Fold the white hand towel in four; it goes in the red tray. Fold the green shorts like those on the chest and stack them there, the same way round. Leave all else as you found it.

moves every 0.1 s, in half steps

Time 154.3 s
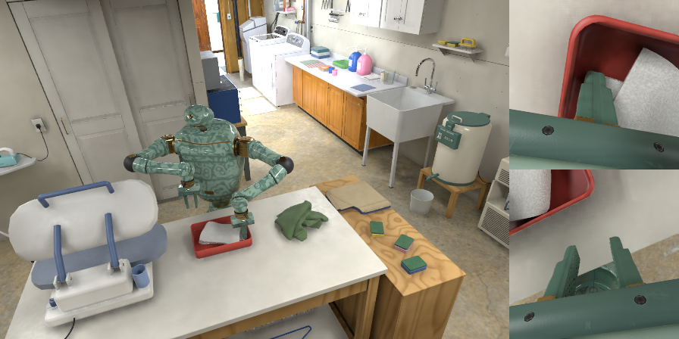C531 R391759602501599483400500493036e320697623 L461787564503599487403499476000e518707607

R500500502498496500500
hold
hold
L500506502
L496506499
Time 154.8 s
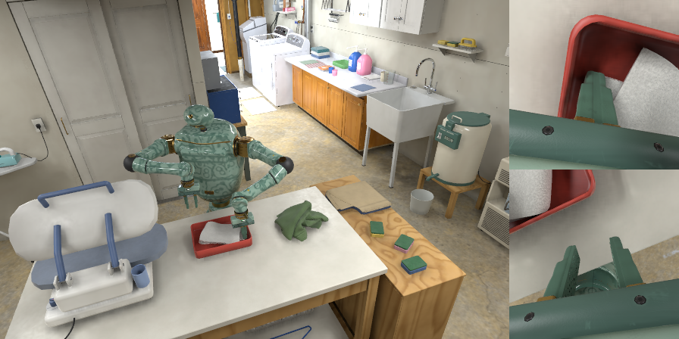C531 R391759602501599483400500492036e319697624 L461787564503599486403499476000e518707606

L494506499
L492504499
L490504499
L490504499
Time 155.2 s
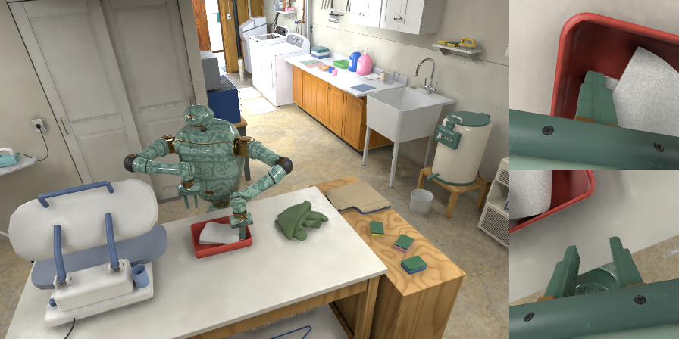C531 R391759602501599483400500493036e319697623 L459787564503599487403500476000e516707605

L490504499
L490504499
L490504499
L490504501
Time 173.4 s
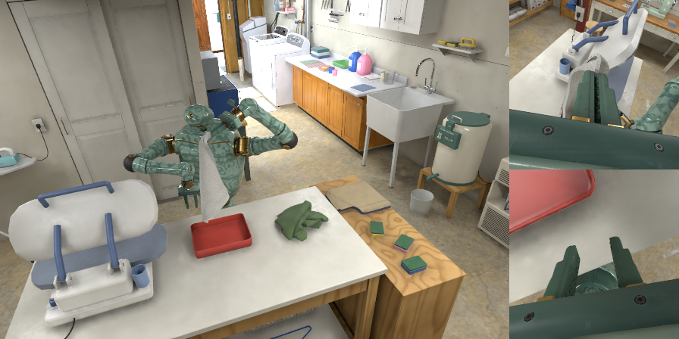C531 R391759602501599483400500493036e319697624 L437644574422534447444499583003e525679621

hold
hold
hold
hold
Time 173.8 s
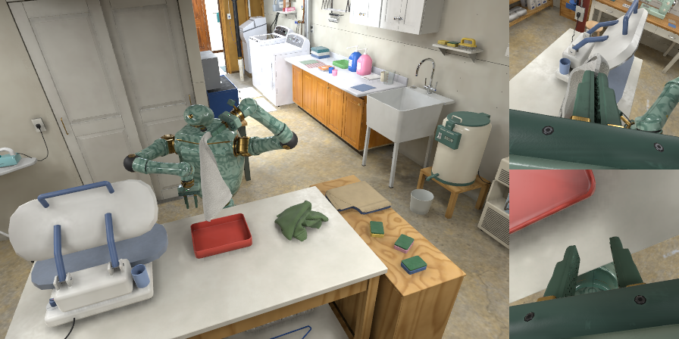C531 R391759602501599483400500493036e319697624 L437644574422534447444499583003e525679621

hold
hold
hold
hold
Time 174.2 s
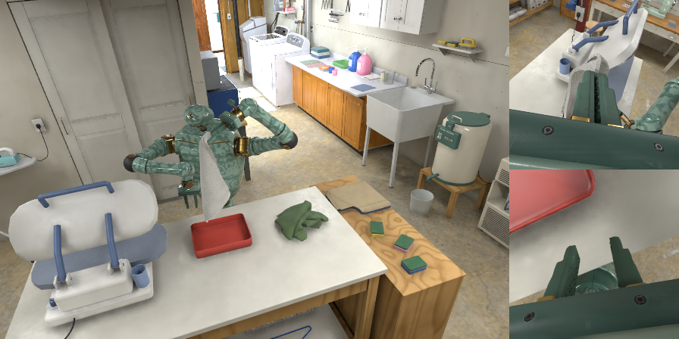C531 R391759602501599483400500493036e319697624 L437644574422534447444499583003e525679621

hold
hold
hold
hold
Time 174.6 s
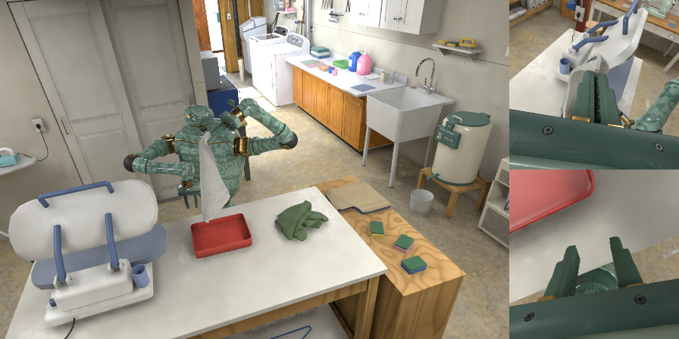C531 R391759602501599483400500493036e319697624 L437644574422534447444499583003e525679621

hold
hold
hold
hold
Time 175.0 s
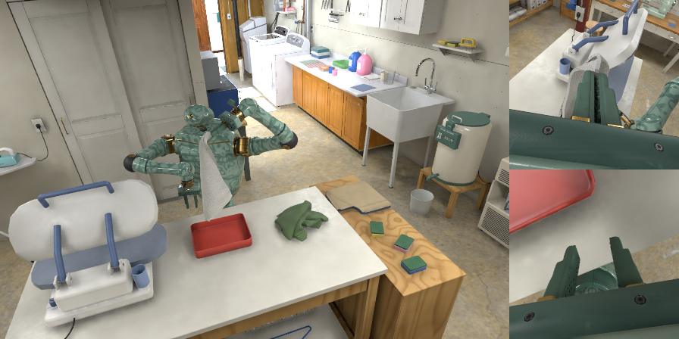C531 R391759602501599483400500493036e319697624 L437644574422534447444499583003e525679621

hold
hold
hold
hold
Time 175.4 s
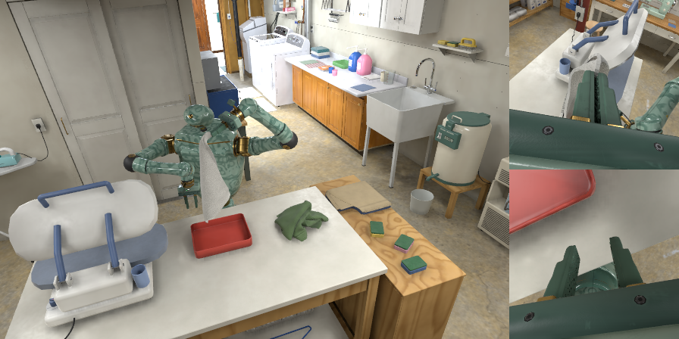C531 R391759602501599483400500493036e319697624 L437644574422534447444499583003e525679621

hold
hold
hold
hold
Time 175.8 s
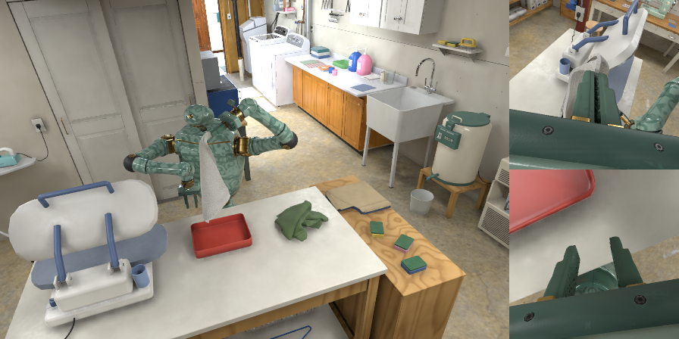C531 R391759602501599483400500493036e319697624 L437644574422534447444499583003e525679621

hold
hold
hold
hold
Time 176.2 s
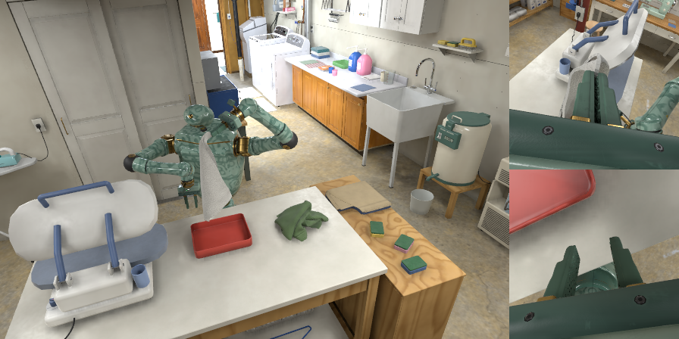C531 R391759602501599483400500493036e319697624 L437644574422534447444499583003e525679621

hold
hold
hold
hold
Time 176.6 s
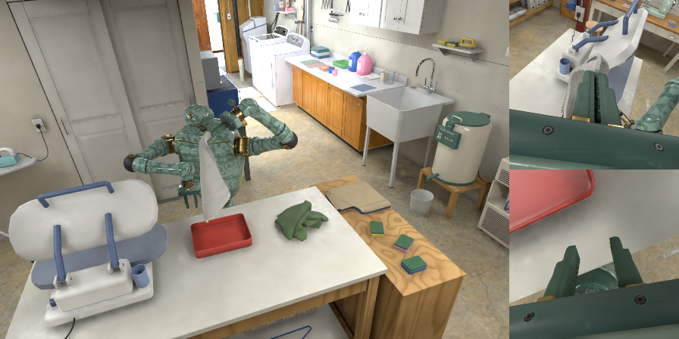C531 R391759602501599483400500493036e319697624 L437644574422534447444499583003e525679621

hold
hold
hold
B499499505
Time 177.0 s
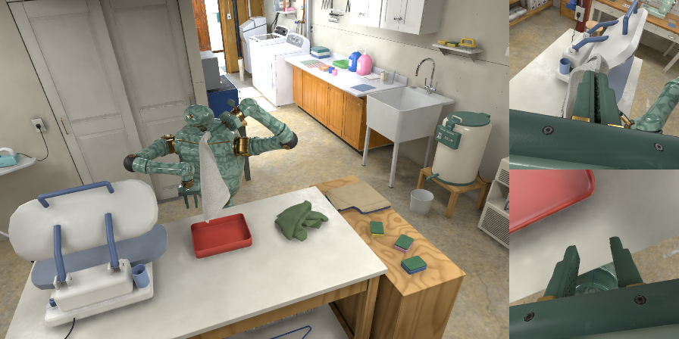C531 R391759602501599483400500493036e319697624 L437644574422534447444499583003e525679621

B497498517
L501498504 B495496532
B493495546
B491493558
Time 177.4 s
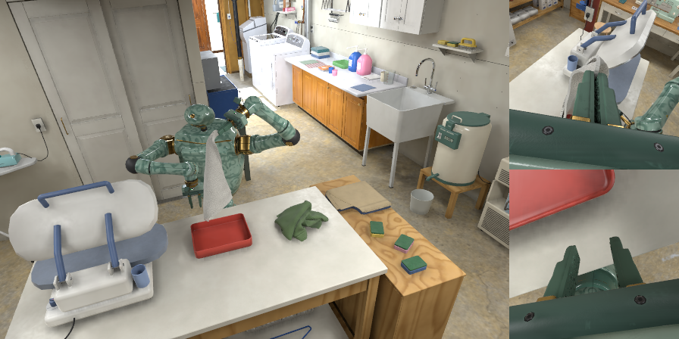C531 R398759602503599483401500484036e325697618 L446644579427534441437499578003e530679633

B490492567
B489491571
B488491572
B489491571
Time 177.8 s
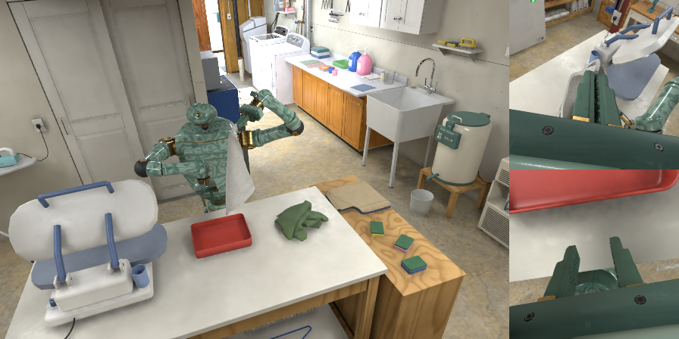C531 R414759606506599484406500467036e341697607 L465644591438534429424499565003e538679663

B490492564
B491493553
B493495542
B496497528
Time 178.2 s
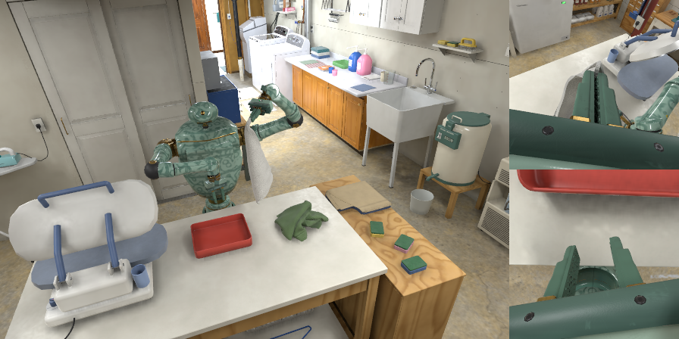C531 R428759613509599485414500449036e355697601 L481644608453534418413500550003e540679689

B498499512
hold
hold
hold
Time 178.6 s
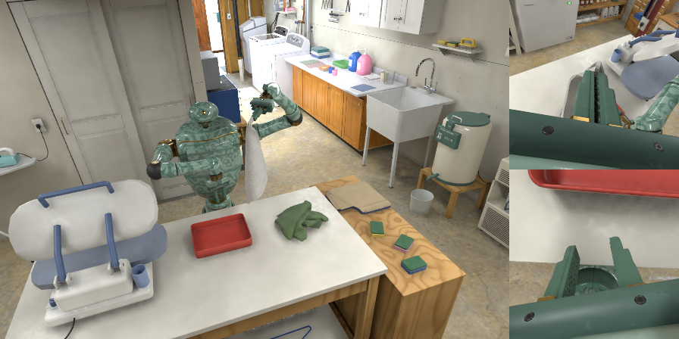C531 R430759613509599486415500448036e357697600 L483644610455534417412499548003e540679692

hold
hold
hold
hold
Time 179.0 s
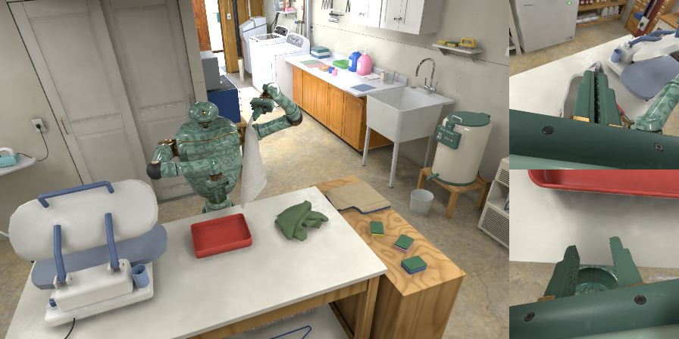C531 R430759613509599486415500448036e356697600 L483644610455534417412500548003e540679692

hold
hold
hold
hold
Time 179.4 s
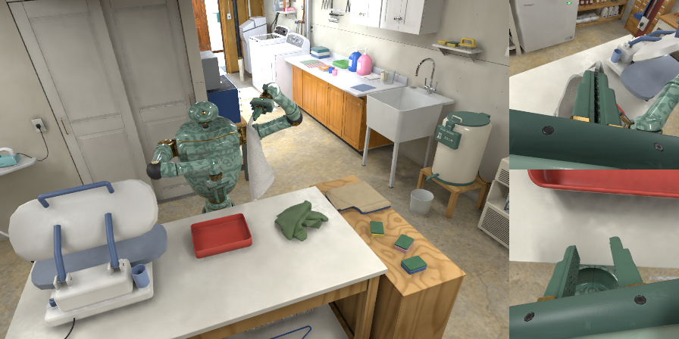C531 R430759613509599486415500448036e356697600 L483644610455534417412499548003e540679692

hold
hold
hold
hold
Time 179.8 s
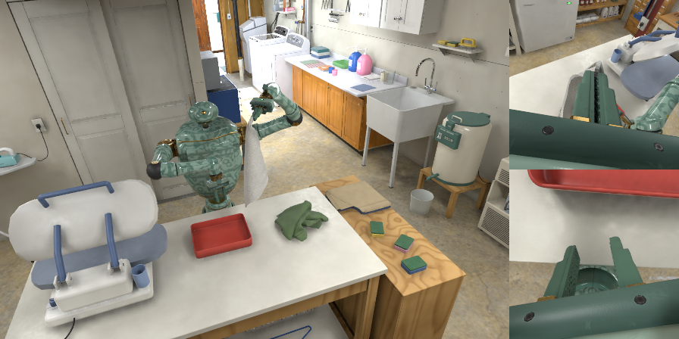C531 R430759613509599486415500448036e356697600 L483644610455534417412499548003e540679692

hold
hold
hold
hold
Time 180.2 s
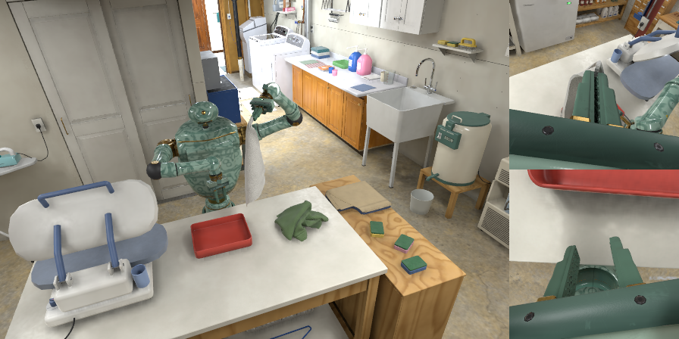C531 R430759613509599486415500448036e356697600 L483644610455534417412499548003e540679692

hold
hold
hold
hold
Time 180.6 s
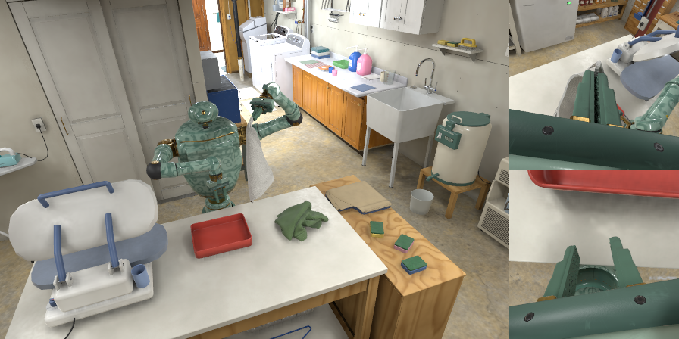C531 R430759613509599486415500448036e356697600 L483644610455534417412499548003e540679692

hold
hold
hold
hold
